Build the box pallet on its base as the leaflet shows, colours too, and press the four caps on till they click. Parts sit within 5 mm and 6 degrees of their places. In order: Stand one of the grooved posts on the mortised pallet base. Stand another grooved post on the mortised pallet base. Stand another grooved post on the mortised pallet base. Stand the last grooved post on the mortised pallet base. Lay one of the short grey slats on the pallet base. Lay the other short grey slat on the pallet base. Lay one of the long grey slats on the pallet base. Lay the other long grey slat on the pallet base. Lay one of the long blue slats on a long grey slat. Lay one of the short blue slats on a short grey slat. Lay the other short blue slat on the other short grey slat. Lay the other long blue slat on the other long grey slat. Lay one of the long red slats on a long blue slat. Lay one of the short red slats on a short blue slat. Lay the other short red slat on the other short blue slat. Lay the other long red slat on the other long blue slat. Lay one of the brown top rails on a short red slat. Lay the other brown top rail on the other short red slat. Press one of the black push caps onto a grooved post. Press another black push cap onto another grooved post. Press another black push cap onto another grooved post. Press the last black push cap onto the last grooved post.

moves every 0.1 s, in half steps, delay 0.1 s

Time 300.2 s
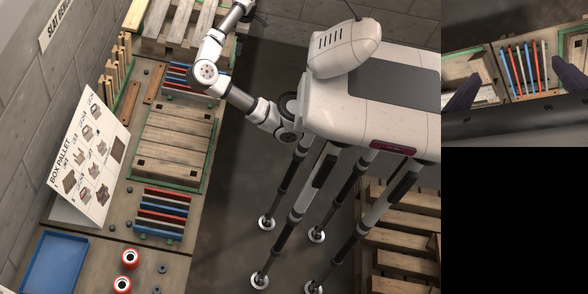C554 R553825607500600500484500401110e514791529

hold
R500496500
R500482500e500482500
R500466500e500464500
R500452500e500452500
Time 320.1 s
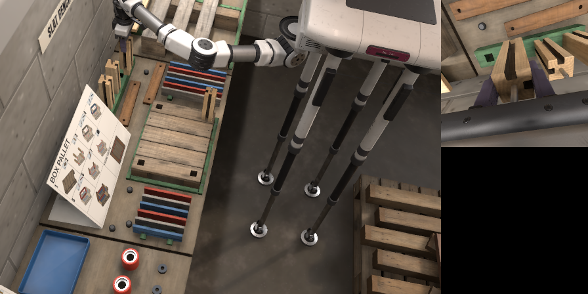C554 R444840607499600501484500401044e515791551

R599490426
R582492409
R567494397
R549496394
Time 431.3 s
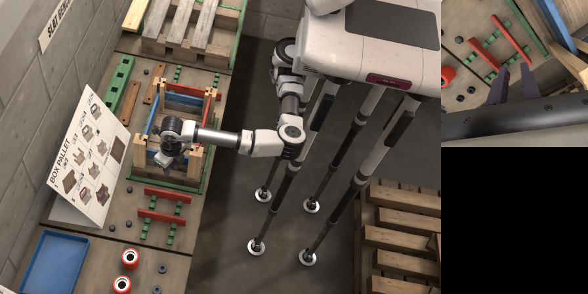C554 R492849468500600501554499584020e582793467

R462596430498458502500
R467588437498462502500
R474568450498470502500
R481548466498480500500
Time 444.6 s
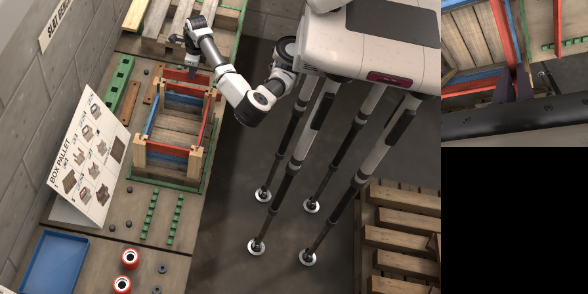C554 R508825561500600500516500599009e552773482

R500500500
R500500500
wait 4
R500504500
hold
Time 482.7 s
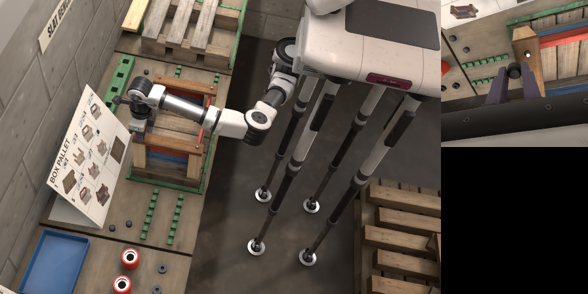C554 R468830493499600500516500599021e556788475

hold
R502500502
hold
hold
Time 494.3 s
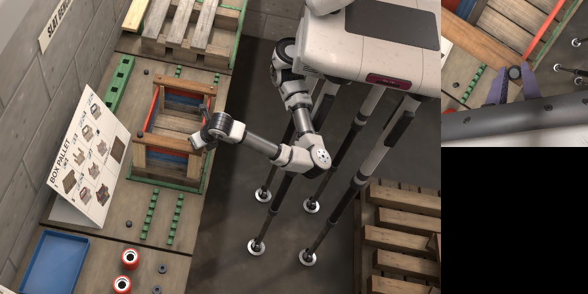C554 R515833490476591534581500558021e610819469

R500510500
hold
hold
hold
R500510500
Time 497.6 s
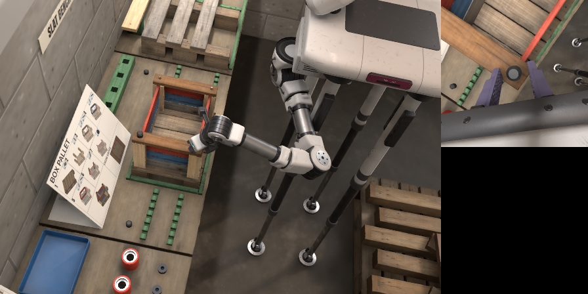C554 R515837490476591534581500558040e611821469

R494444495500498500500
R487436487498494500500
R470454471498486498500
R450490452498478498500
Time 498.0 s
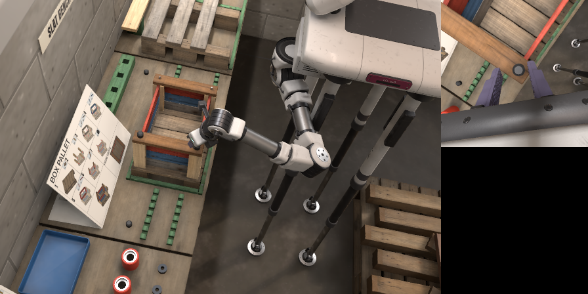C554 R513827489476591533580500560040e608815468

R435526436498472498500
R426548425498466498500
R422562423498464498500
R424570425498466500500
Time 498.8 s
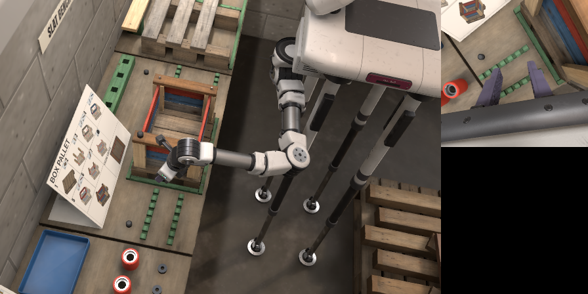C554 R485845462467592520548499588040e590816466

R445600445498474502500
R446604447498476504500
R450602452500476504500
R454596454500478504500
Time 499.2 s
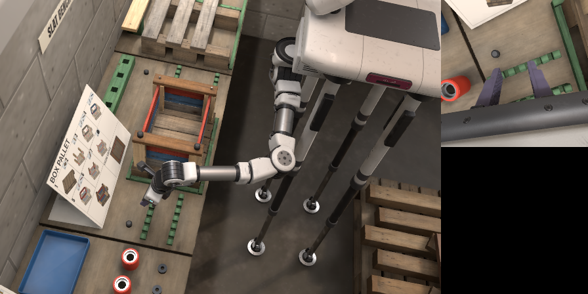C554 R473865450463592513530499595040e581823468

R463580463500482502500
R474560472500488502500
R483534483498492502500
R493516493498496502500
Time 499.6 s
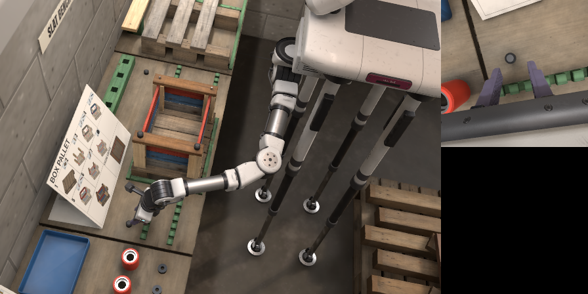C554 R465882442460591509518498598040e572829471

hold
hold
hold
R490522501
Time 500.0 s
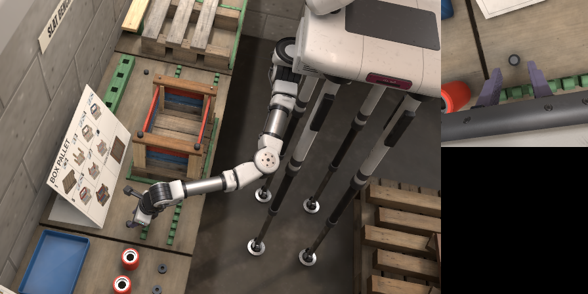C554 R464884441459591507516499599040e571830472

R478544502
R476552504
R482542502
R490524501
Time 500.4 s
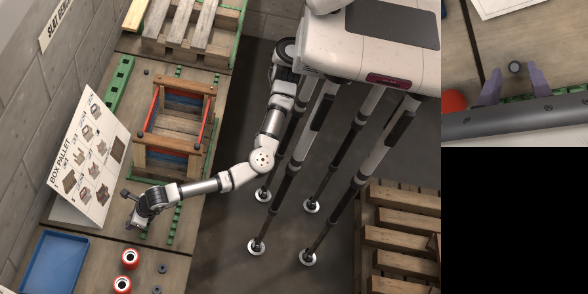C554 R460891441459591507516499599040e567832474

hold
R500500500
hold
R500500500500500500460
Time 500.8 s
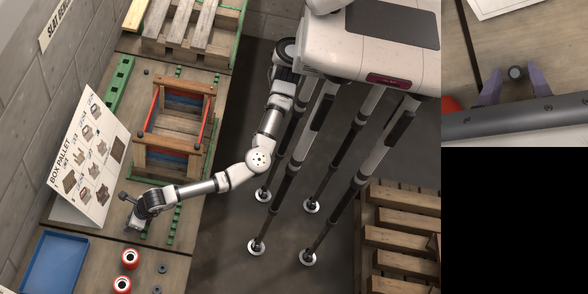C554 R459894442459591507516499599040e565834475

hold
hold
hold
hold
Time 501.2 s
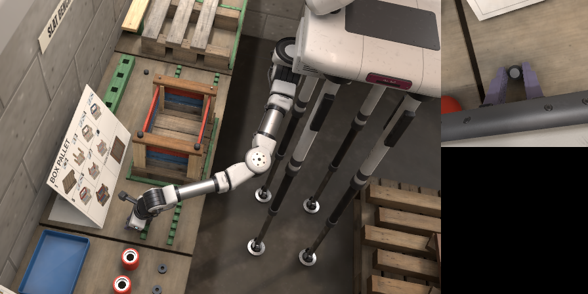C554 R459894442459591507516499599021e565834475

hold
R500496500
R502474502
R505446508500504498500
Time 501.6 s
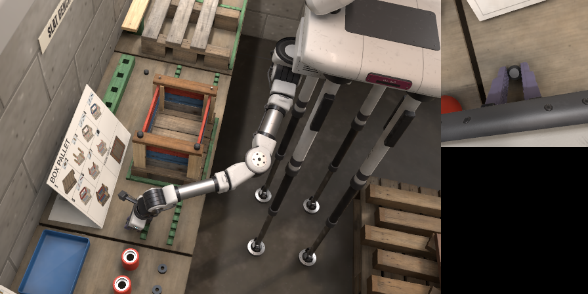C554 R459893442459591507516499599021e565833475

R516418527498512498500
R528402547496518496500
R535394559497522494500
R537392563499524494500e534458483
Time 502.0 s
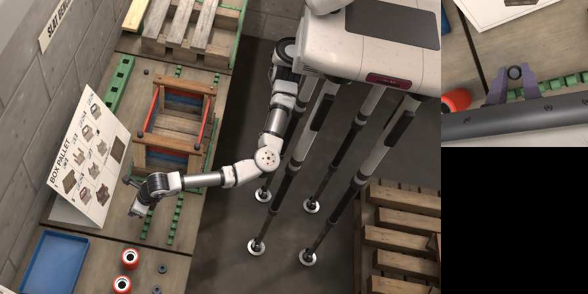C554 R463875448462592509525501597022e571827471

R537392565499526494500e527458486
R537392565499526494500
R538392568499528494500
R542398572499530494500
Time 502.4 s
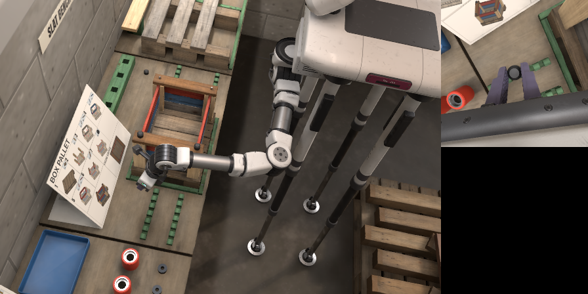C554 R471853462467594513542502591021e578818468

R545408582499534494500
R550420591501536494500
R557438601501540494500
R563456608501544494500
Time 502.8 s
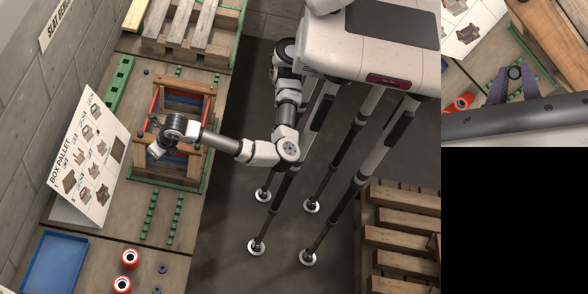C554 R482835479475595518563502578021e582808467

R564474614502548496500
R566488616504548496500
R566496618504548496500
R566500618504548496500
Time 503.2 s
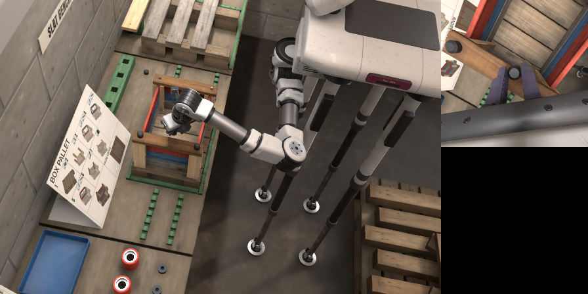C554 R496830503484596525585500553021e586807466

R566500618506548499500
R568500618508548499500
R568500618510548499500
R566500618512546501500
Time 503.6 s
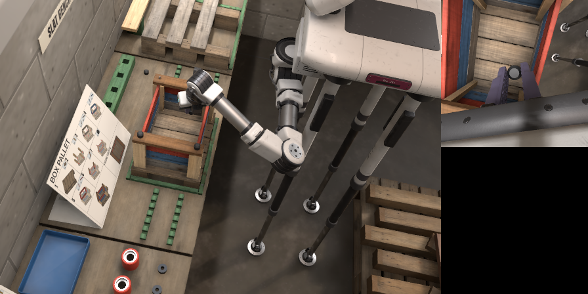C554 R510830527495595531598498521021e586810466

R563498612512544501500
R557498603512542501500
R545498580510532501500
R531500555508522503500
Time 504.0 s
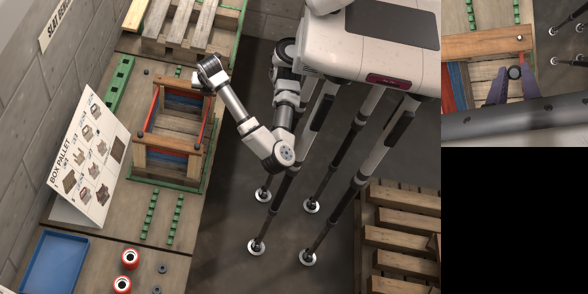C554 R523830549505592538600499491021e579814467

R516500529
R505498510502504500500
R500498502
hold
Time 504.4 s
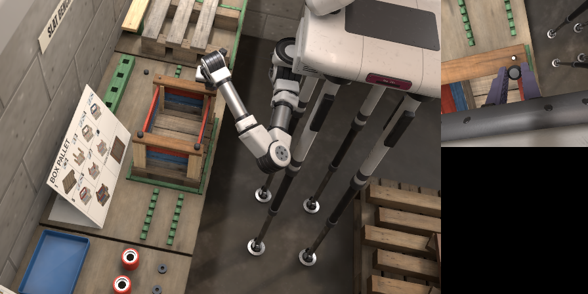C554 R526830554507592540599500484021e576815468

hold
R503506516
R505512531
R506516529
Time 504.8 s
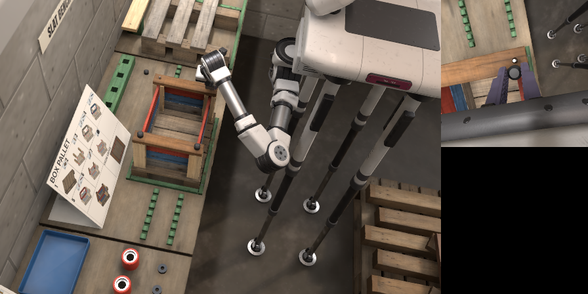C554 R527831556507591540599500484021e575815468

R502518518
R501518508
R500516502
R500510500
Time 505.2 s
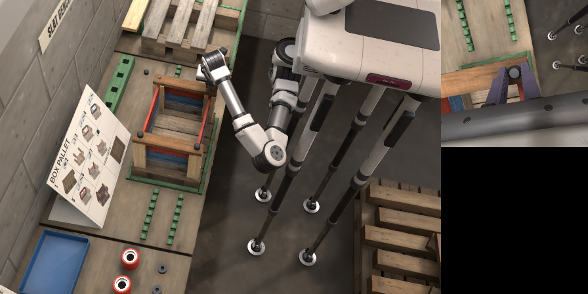C554 R527835559507591540599500484021e572816469

hold
hold
hold
R500510500
R500520500
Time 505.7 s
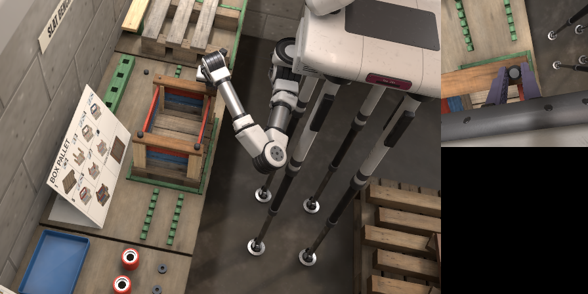C554 R527836559507591540599500484021e573817469

R500524500
R500530500
R500530500
hold
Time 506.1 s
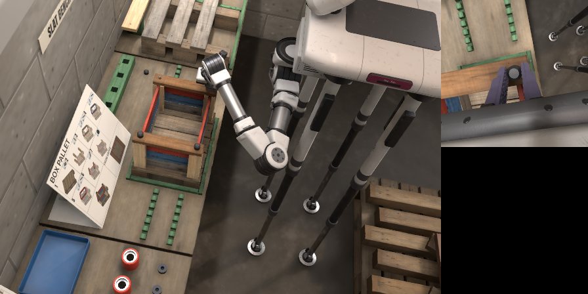C554 R527837559506591541599500484021e574819469

hold
R500508502
R500494502
R500490502
R500492500
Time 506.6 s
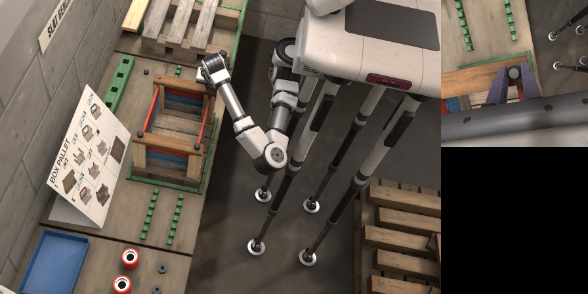C554 R527837559507591540599500484021e573818469

hold
hold
R500504500
R500510500
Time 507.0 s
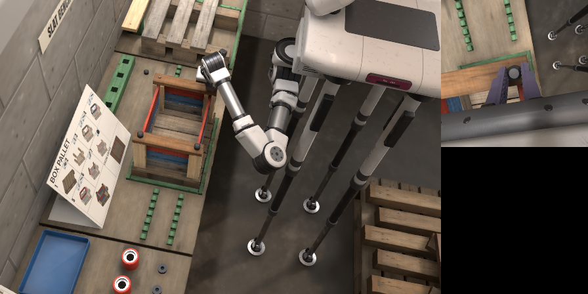C554 R527836559507591540599500484021e573818469

hold
R500504498
hold
hold
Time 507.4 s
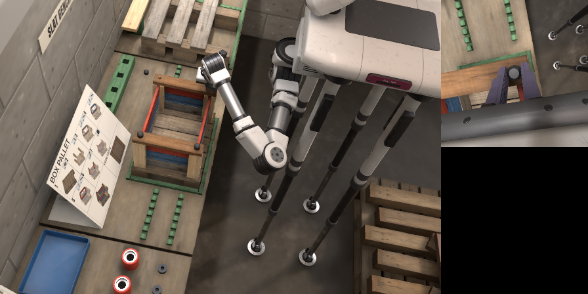C554 R527837559507591540599500484021e573818469

R500504500500500500519
hold
hold
hold
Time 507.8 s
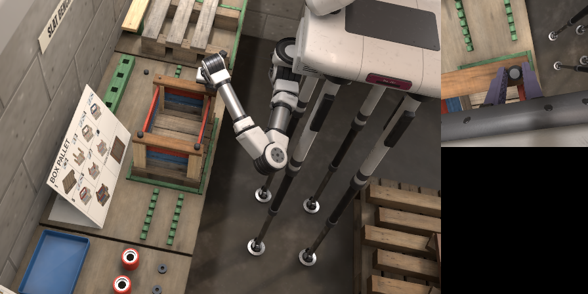C554 R527837559506591541599500484031e574819469

hold
hold
R500500502
R500476502
R498450502
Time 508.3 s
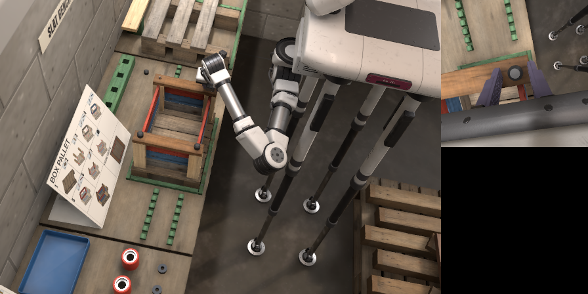C554 R527837559506591540599500484040e573819469

R491438509498500500500
R480448522496500500500
R458486541492500501500
R441526555490500501500
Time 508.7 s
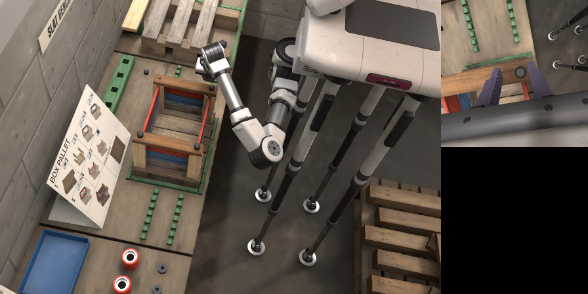C554 R525826561506592539599500484040e567809470

R430554566488500501500
R426568572488500503500
R423574576488500503500
R421574576488500503500
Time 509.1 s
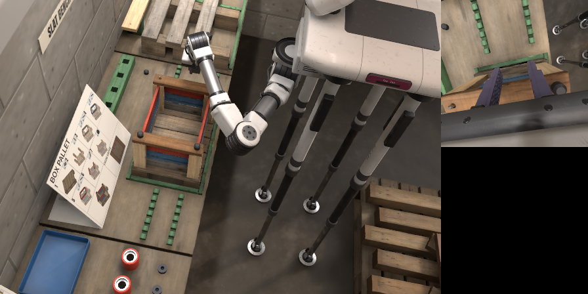C554 R512835575506595531599499484040e547804478

R419572575488500505500
R421572576486500505500
R421574576486498505500
R421574576488498505500
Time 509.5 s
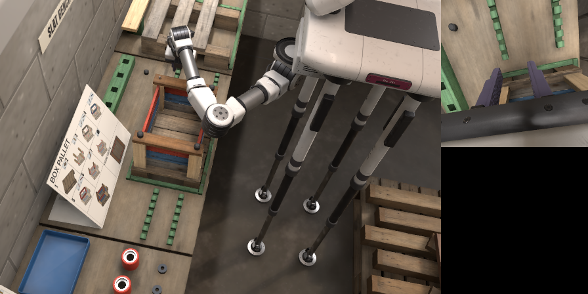C554 R495850591505597522599499483040e526803494

R421574576488500503500
R421574576488500503500
R419574575486500505500
R421572576486500505500
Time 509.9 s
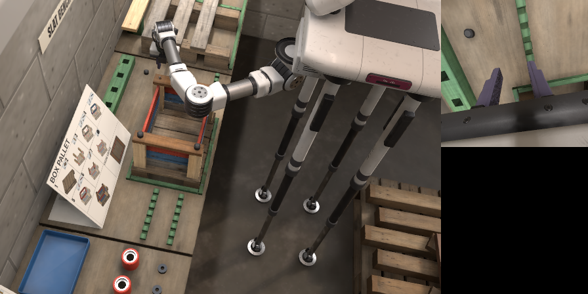C554 R479865607503599513599499484040e511806516

R426570572488500505500
R432564564490500503500
R448550550492500503500
R463536533494500503500
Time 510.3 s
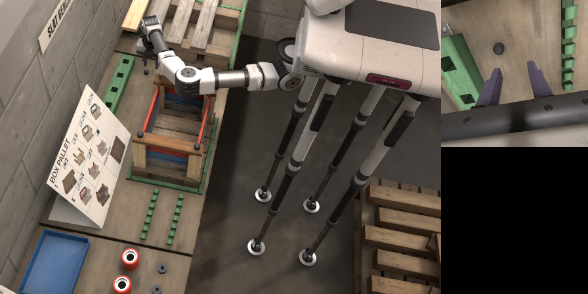C554 R464879622502600504599499484040e503810540

R481518516
hold
hold
hold
